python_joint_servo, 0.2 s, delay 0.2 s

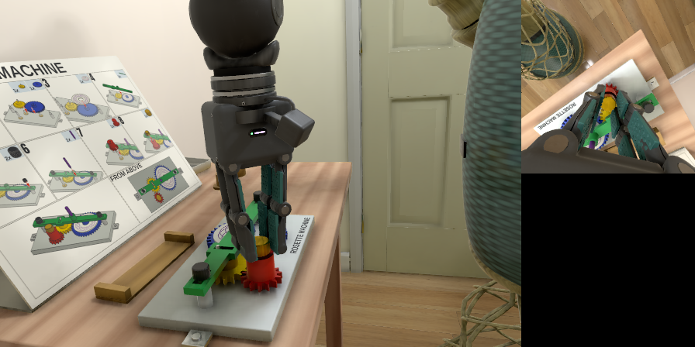R joints 137 -14 67 103 -43 -55 138, 432 350 75, 0 1 -100, 73 68 0, 21. Torso joints 439. Camera 272 726 268, 36 -89 -29, -93 -35 -8
arm.servo_j([2.390, -0.248, 1.177, 1.790, -0.749, -0.957, 2.416])
arm.gripper.move(0.021)
torso.move(0.439)

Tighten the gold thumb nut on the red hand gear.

arm.servo_j([2.429, -0.266, 1.147, 1.791, -0.697, -0.931, 2.573])
arm.gripper.move(0.013)
